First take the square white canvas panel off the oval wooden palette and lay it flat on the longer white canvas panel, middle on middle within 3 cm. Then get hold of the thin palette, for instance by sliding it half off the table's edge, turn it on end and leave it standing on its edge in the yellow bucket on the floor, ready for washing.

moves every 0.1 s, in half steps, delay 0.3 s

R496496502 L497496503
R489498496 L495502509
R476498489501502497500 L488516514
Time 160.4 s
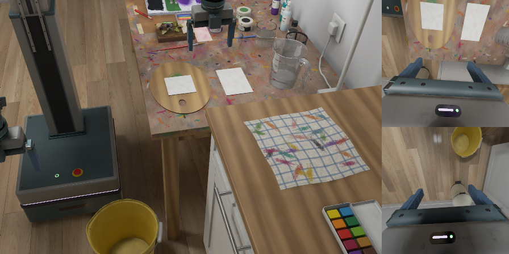C545 R397686395500600500598500522110e354626475 L518662499500600500598500522110e519571583

R453498477504502494500 L476540526
R428498464507504491500 L463566536
R422498460507504491500 L453586547
R430498465508504492500 L447600553
R453496477 L444608557
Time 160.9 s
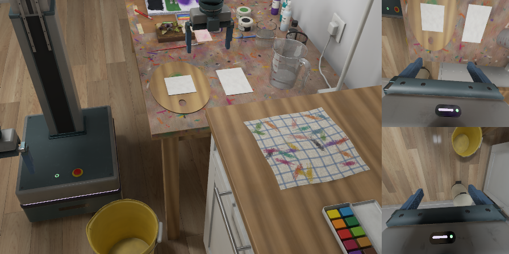C545 R393687393501600501598498521110e352626474 L517667501500600500598500522110e518574584

R474496490503502497500 L447612560
L447614558
L447614558
L444612552
L446608547
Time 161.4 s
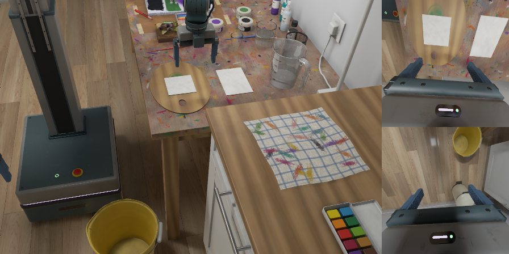C545 R382687387506600505598493519110e343627468 L507688512500600500598500522110e509596595

L451594538
L463572529
L476544519
L488522512
hold
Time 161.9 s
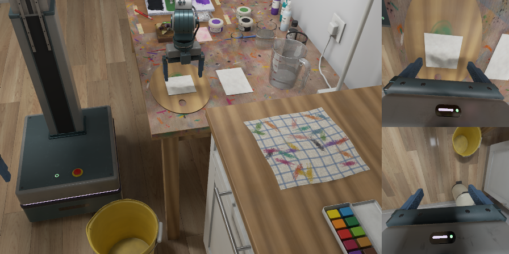C545 R382686387506600505598493519110e343627468 L497710522500600500598500522110e491618604

hold
hold
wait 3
R494496502 L496494502
hold
L496494502
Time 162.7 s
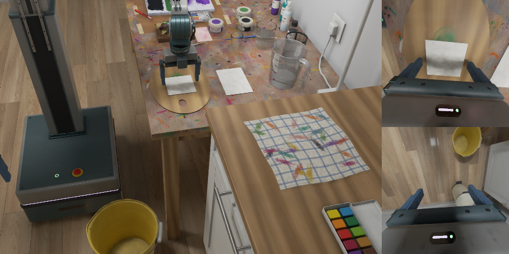C545 R382686387506600505598493519110e343627468 L495714523500600500598500522110e486623606

R497496503
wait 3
L498498501
L498502501
L497506499
L497510499
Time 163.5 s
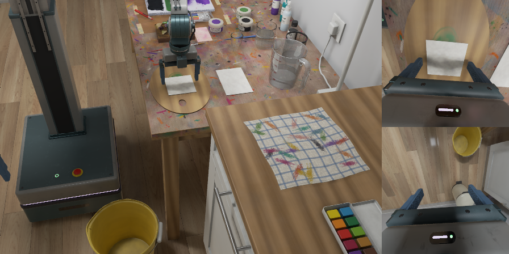C545 R382686387506600505598493519110e343627468 L495714523500600500598500522110e486622606

L499510498
L500512500
L498512501
L496512502
L496512502
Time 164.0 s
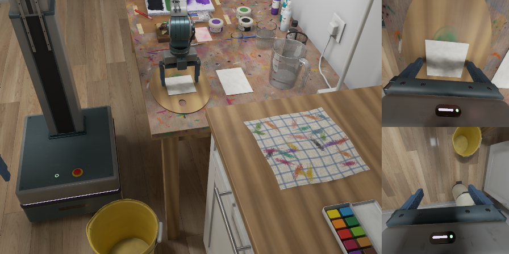C545 R382686388506600505598493519110e343627468 L495716523500600500598500522110e484624606

L498512501
L498512501
L498496501
hold
hold
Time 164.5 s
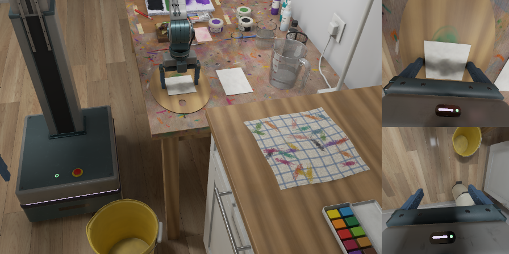C545 R382686388506600505598493519110e343627468 L495719523500600500598500522110e482627605

hold
hold
hold
L499498503500500500470
hold
hold
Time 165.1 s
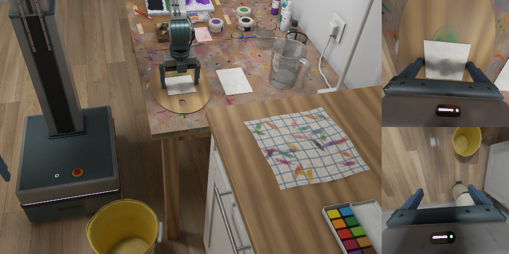C545 R382686387506600505598493519110e343627468 L495718523500600500598500522110e482627605

hold
L498498501
L498492501
L498486501
L498474501
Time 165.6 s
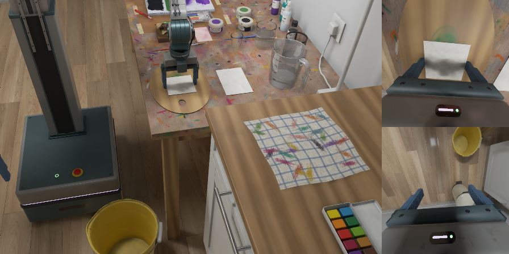C545 R382686388506600505598493519110e343627468 L495718523500600500598500522099e482627605

L498466501
L496462502
L496468502
L498476501
hold
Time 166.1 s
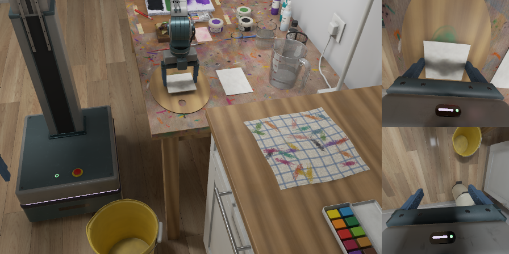C545 R382686387506600505598493519110e343627468 L495715523500600500598500522099e484624606

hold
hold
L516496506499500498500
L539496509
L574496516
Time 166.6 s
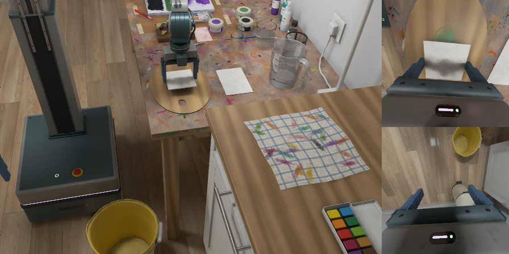C545 R382686388506600505598493519110e343627468 L495712523500600500598500522099e487621606

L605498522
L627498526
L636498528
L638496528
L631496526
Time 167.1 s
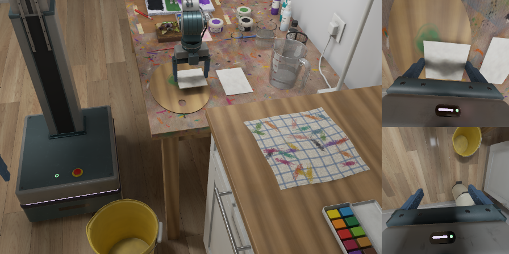C545 R382686388506600505598493519110e343627468 L507712525500600500598500522099e493615605

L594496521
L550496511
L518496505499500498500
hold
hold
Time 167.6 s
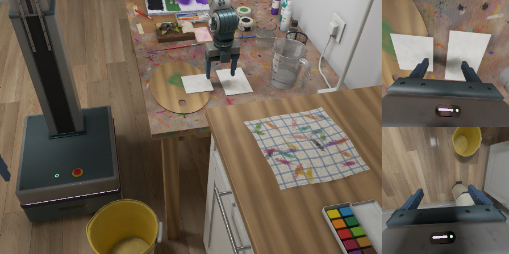C545 R382686387506600505598493519110e343627468 L532712530500600500598500522080e501607600

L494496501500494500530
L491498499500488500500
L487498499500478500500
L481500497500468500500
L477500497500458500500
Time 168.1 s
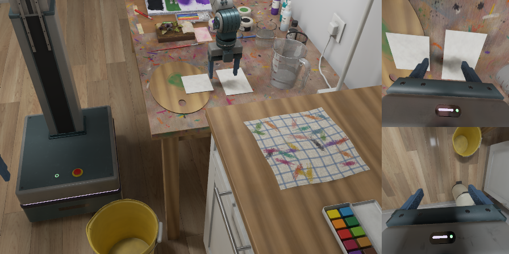C545 R382686388506600505598493519110e343627468 L533712530500600500597500523080e502607599

L475500498500454500500
L472498497500452500500
L472500497500452500500
L472500497500452500500
L472500497500452500500
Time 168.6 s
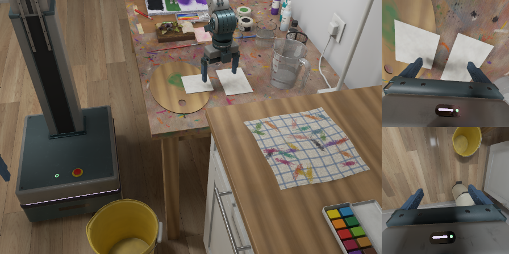C545 R382686388506600505598493519110e343627468 L530712529500600500588500547110e501608600

L472500497500452500500
L474500496500452500500
L474500496500452500500
L474500496500452500500
L472500497500452500500
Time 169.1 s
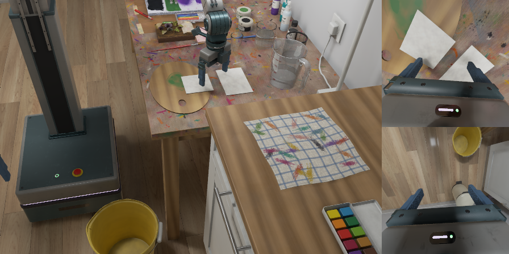C545 R382686388506600505598493519110e343627468 L524713528500600500568500574110e499609601

L472500497500452500500
L472500497500452500500
L472500497500452500500
L474500496499452498500
L474500496499452498500
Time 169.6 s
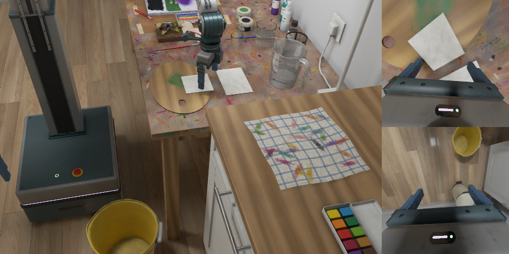C545 R382686387506600505598493519110e343627468 L519714527500600500539500592110e497612602

L472500497500452500500
L473500498500452500500
L475500498498452501500
L477500497498456501500
L480500498500464500500
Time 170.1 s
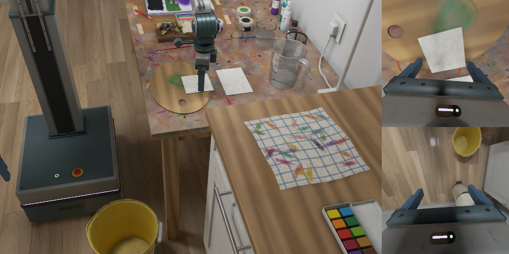C545 R382686388506600505598493519110e343627468 L514715526500600500506500600110e495614603

L484500498500474500500
L488498498500484500500
hold
hold
hold
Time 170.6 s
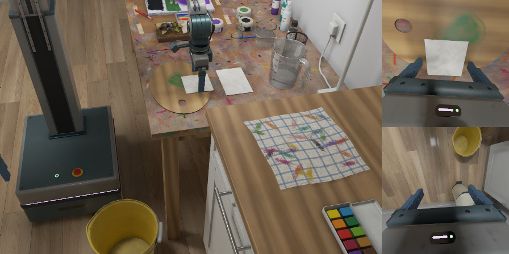C545 R382686388506600505598493519110e343627468 L511715526500600500480500598110e493616603

hold
L499498503
L499502503
L499506503
L501508502
L501508502
L499510503
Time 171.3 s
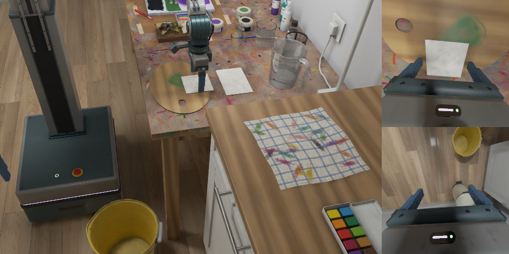C545 R382686388506600505598493519110e343627468 L510716526500600500478500598110e493616603

L498510501
L498510501
L498510501
L498510501
L498496501
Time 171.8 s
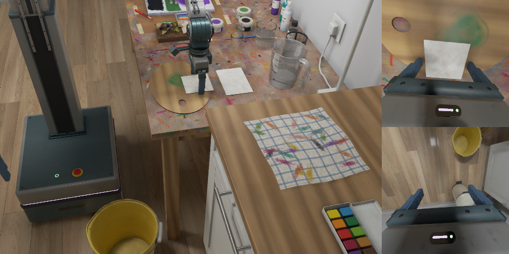C545 R382686388506600505598493519110e343627468 L510718526500600500478500598110e491619603

hold
hold
hold
hold
hold
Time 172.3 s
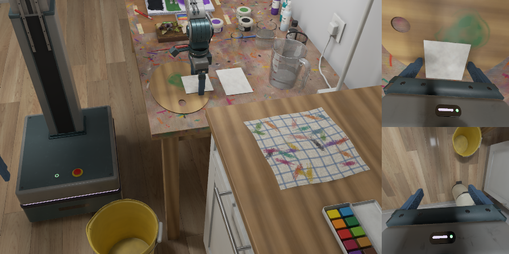C545 R382686388506600505598493519110e343627468 L510719526500600500478500598110e490620603

L499496503500500500470
hold
L499498503
hold
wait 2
L498496501
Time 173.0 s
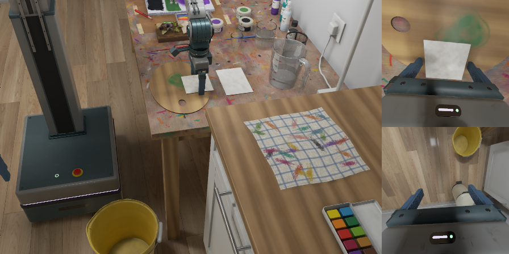C545 R382686388506600505598493519110e343627468 L511718526500600500478500598110e491620603

L498490501
L498482501
L498470501
L496462502
L496462502
L496470502
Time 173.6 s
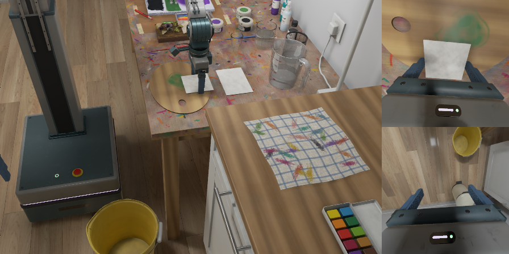C545 R382686388506600505598493519110e343627468 L511718526500600500478500598099e491619603

L498480501
hold
hold
hold
L515496504
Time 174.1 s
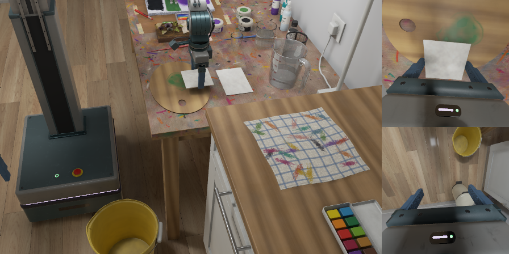C545 R382686388506600505598493519110e343627468 L510712526500600500478500598099e496613604

L534496509
L567498515499500498500
L596498522
L615500524
L622500526
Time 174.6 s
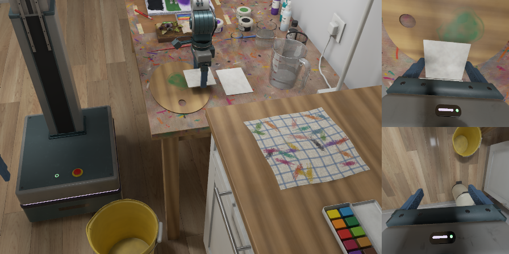C545 R382686388506600505598493519110e343627468 L514712526500600500478500598099e497611603

L612506523
L598512521
L568522516
L542526510
L520522507
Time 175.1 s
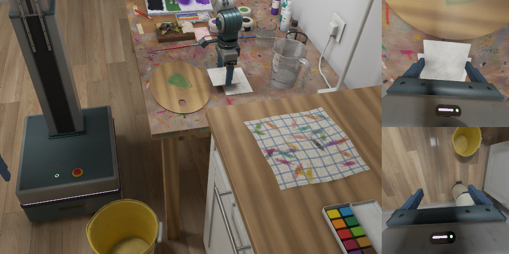C545 R382686387506600505598493519110e343627468 L536713530500600500478500598099e502607599

L508516503501500497511
hold
L498502501
L496498502500500500500
hold
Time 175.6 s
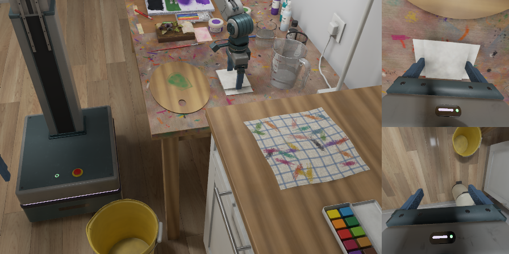C545 R382686388506600505598493519110e343627468 L544718532500600500478500598099e500613595

hold
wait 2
L495488504
L490478507
L476468515500506500500
L463464520500512500500
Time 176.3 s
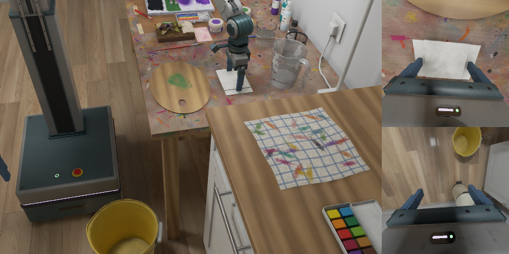C545 R382686388506600505598493519110e343627468 L544718532500600500478500598110e499614594

L459472522503526501500
L465482520503536501500
L470490517503544503500
L476494515503546503500
L476496515503548503500
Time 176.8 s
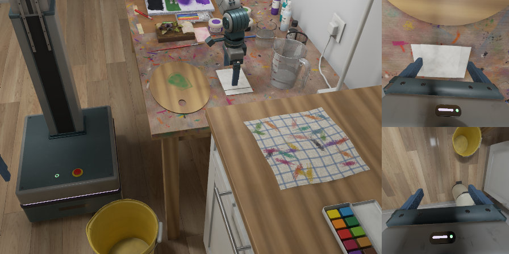C545 R382686388506600505598493519110e343627468 L540713534501600500484500599110e502606599

L478498514503550503500
L478496514505550502500
L478496514505550502500
L478496514505548502500
L478496514503548503500
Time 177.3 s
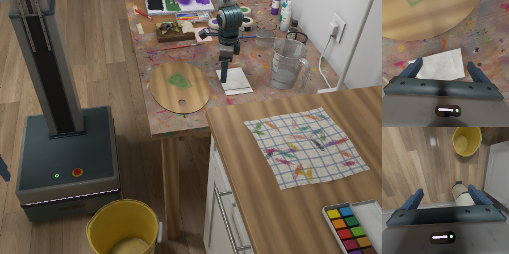C545 R382686387506600505598493519110e343627468 L535713537499600503516497599110e503603601

L478498514503548503500
L478498514503550503500
L478496514505550502500
L478496514505550502500
L478496514505550502500
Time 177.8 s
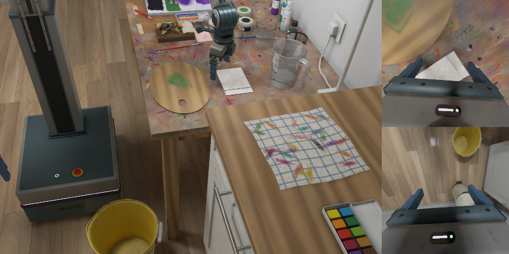C545 R382686387506600505598493519110e343627468 L531713540499600506549495587110e503601602

L478496514503548503500
L478496514503548503500
L480496513503548503500
L480496513505550502500
L478498514505550502500
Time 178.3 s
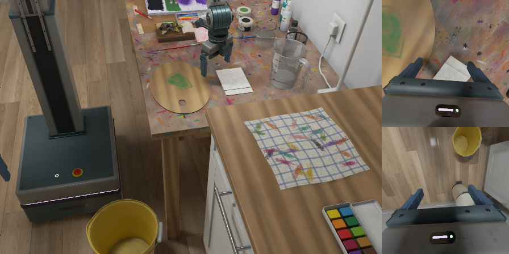C545 R382686388506600505598493519110e343627468 L527713543501600510576493565110e503601604

L478498514503550503500
L478498514503550503500
L479496511503548503500
L480496513504548500500
L480496513504548500500
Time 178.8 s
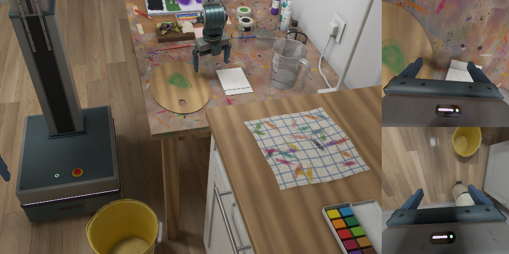C545 R382686388506600505598493519110e343627468 L523713545503599512593493535110e502600606

L478496514503550503500
L478496514503550503500
L480496513503550503500
L479498511505548502500
L479498511505548502500
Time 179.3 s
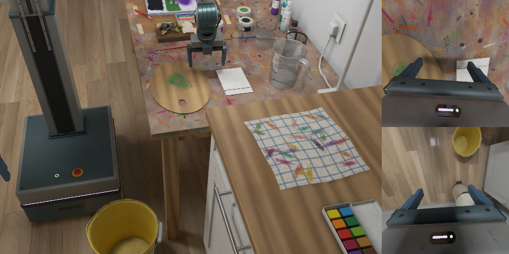C545 R382686388506600505598493519110e343627468 L519713547506599513600494501110e502599608

L477498512505548502500
L480496513503550503500
L480496513503550503500
L480498513503548501500
L478504514503542501500
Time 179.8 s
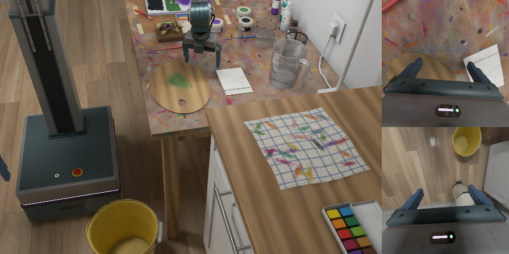C545 R382686388506600505598493519110e343627468 L515713550509599514594497467110e500599610

L476512515503536501500
L477516512503524501500
L481520511
L487514506
L491506504500502500500
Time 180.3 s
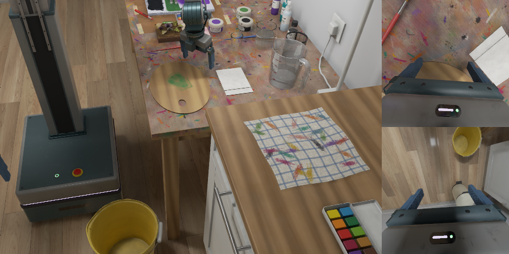C545 R382686388506600505598493519110e343627468 L511713552512598513579499439110e499599612

hold
hold
hold
L499498503
L499500503
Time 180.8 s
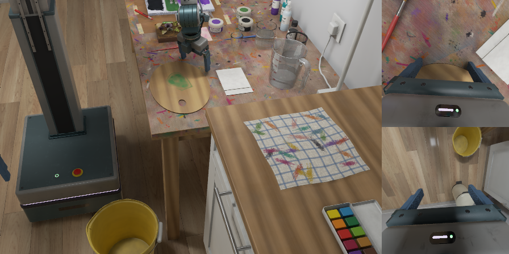C545 R382686388506600505598493519110e343627468 L509716553512598513575500434110e495603615

L499504503
L499508503
L499510503
L498512501
L500512500
L498512501
L498512501
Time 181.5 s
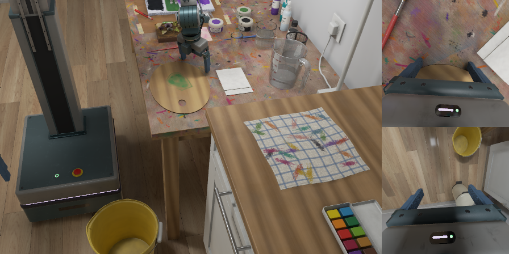C545 R382686388506600505598493519110e343627468 L509718554512598513575500434110e494604615

L498496501
hold
hold
hold
hold
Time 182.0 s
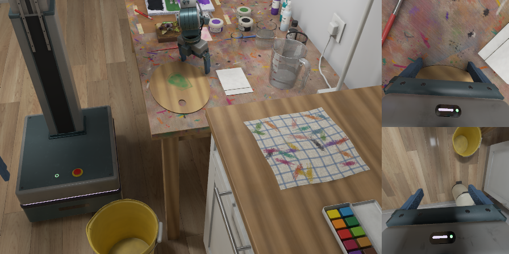C545 R381686388506600505598493519110e343627468 L509719554512598514575500434110e492607615

hold
L491496495498498501500
L484496487498496501500
L471496473500492500500
L458498459500490500500
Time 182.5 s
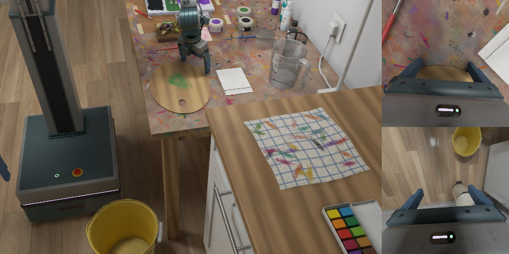C545 R382686388506600505598493519110e343627468 L509719554512598513575500434110e493606615

L448498446500486500500
L441498438500484500500
L438496433500482500500
L438496431500480500500
L439498428500480500500
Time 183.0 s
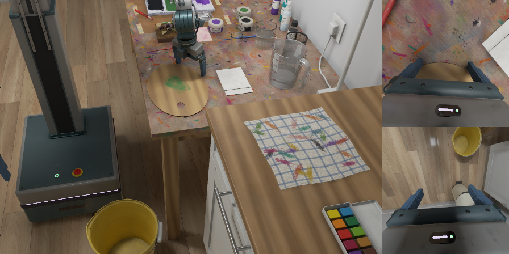C545 R382686388506600505598493519110e343627468 L503719548511599514579500438110e488613614

L440498428500480500500
L444498426500482500500
L446498425500482500500
L450498426500482500500
L455498432500484500500
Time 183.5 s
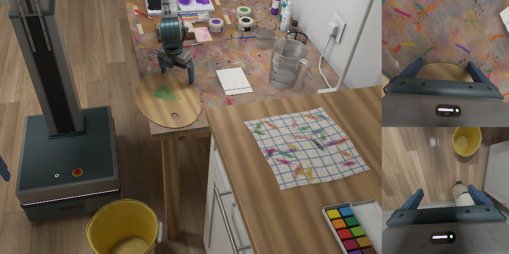C545 R382686388506600505598493519110e343627468 L491719534509598515586500449110e477629609

L463498444498488501500
L474498461498490501500
L483498477
hold
hold
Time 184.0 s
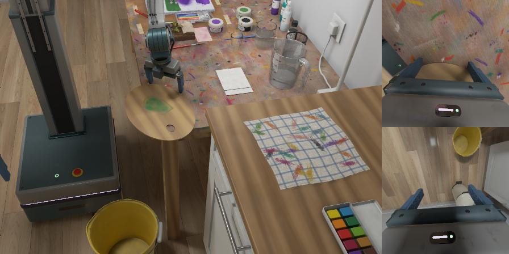C545 R382686388506600505598493519110e343627468 L482719521507598516592500460110e465643599

hold
L498488501
L496476502499502498500
L492458501496504495500
L486448502492508491460
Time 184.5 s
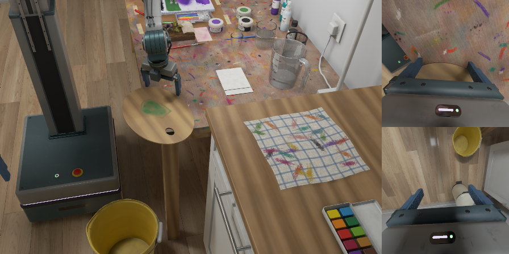C545 R382686388506600505598493519110e343627468 L480719518506599516593500463110e463645596

L476448500483512481460
L467454499476516475460
L459464500470518471500
L455470502467520469460
L453478503466520467460
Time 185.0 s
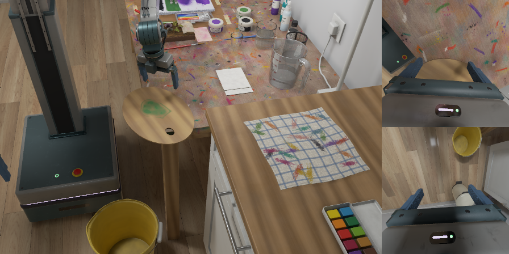C545 R382686387506600505598493519110e343627468 L478711517513599509591492458110e464642600

L452484505464518468474
L452490510463518466500
L452496514462516466500
L449502518462514466500
L450510520462512466500
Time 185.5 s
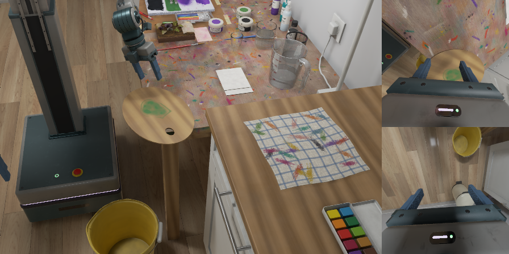C545 R382686388506600505598493519110e343627468 L469707518533593484580463452066e447642614

L449518522463510464500
L450524521463508464500
L452530521467506464500
L453534518470504465500
L458534514472502466500
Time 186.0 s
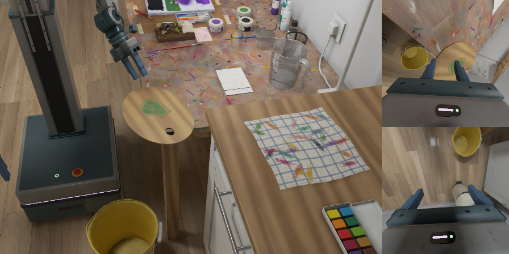C545 R382686388506600505598493519110e343627468 L460708521551575458564434460044e420636627

L462534508474500465500
L465532500476496465500
L469530489474494461500
L472522480475492458500
L476514469477490456500
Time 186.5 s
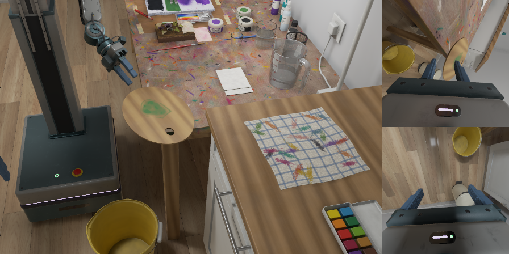C545 R382686388506600505598493519110e343627468 L452716525566550445545414475044e400634627

L479506461478488455500
L481500456481488456500
L485494454484488459500
L488492462488490468500
L493492473492492477500
